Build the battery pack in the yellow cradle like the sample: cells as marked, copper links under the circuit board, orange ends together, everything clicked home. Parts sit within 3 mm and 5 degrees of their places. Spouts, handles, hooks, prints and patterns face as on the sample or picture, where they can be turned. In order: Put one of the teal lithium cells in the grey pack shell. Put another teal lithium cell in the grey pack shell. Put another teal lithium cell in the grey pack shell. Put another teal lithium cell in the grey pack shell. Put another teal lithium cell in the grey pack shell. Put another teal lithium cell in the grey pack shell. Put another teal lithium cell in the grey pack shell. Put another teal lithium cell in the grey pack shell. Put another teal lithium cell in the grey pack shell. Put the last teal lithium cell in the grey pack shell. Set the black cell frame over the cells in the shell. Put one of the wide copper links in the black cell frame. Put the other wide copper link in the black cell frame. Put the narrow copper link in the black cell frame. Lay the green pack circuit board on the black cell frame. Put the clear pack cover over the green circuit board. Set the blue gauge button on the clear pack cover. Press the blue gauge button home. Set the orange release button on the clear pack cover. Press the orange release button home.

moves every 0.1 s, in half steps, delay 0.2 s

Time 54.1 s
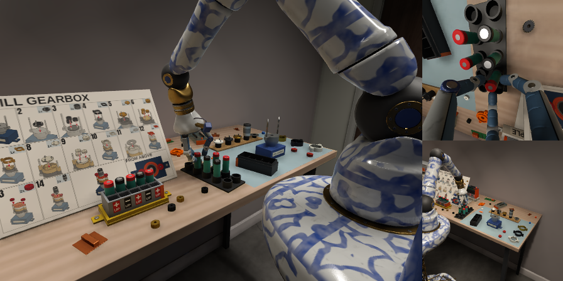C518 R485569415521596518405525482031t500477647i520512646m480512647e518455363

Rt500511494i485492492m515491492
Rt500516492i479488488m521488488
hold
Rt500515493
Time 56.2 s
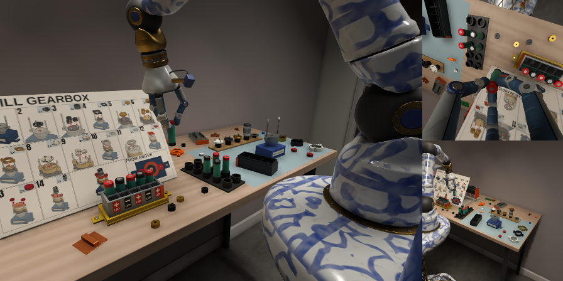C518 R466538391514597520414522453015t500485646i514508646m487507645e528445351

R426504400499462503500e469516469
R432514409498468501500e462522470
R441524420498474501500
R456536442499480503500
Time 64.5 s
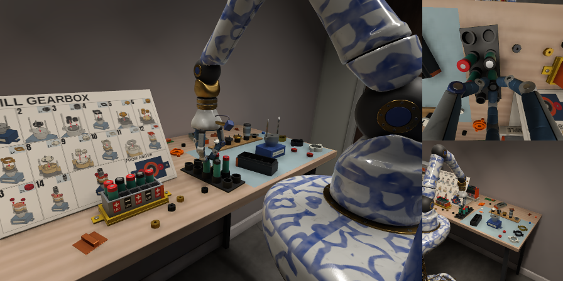C518 R493567408501600500402501480015t500485646i514508646m486508646e533446366

R500456500
R502442499
R502428499
R496424495500498500500
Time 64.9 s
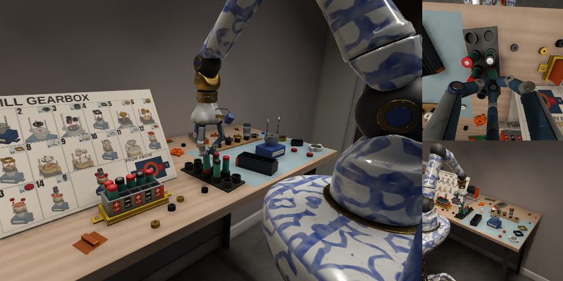C518 R493561408500600500402501480015t500485646i514508646m486508646e535444363

R489432487500494500500
R472442472500488500500
R453452452499482498500
R436462435499478498500
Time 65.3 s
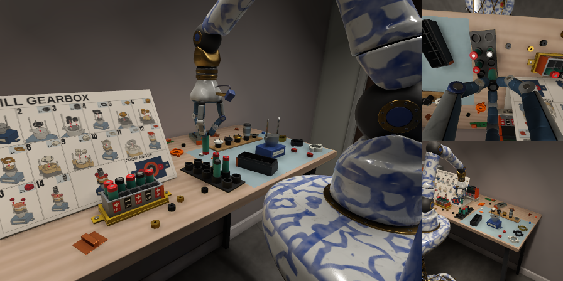C518 R491546407500600500402500478015t500485646i514508646m487508646e542440358

R423472425500472500500
R415482420500468500500
R411490417500466500500i480490488
R413498416498466501500
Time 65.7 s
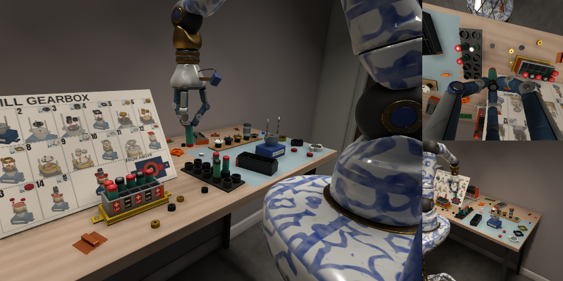C518 R478537394501600501408501462015t500485646i514508646m486508646e540439354

R416502417498468501500
R422510421499472503500e448524484
R431520428501476502500
R448530443500482500500
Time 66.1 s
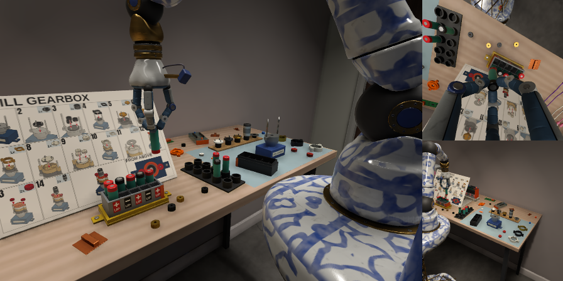C518 R459536376501600500420501440015t500485646i514508646m486508646e531443352

R464540463498488501500
R480540482499492503500
R493530492
R499516498
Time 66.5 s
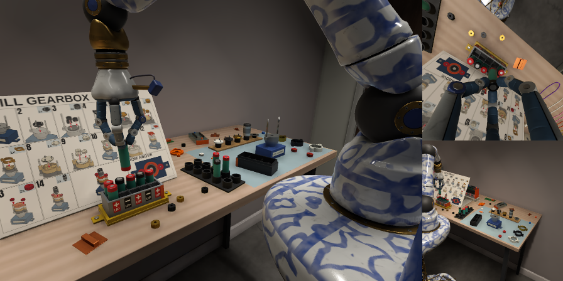C518 R446543363501600501429501429015t500485646i514508646m486508646e521449349

hold
hold
hold
R502500499500498500500
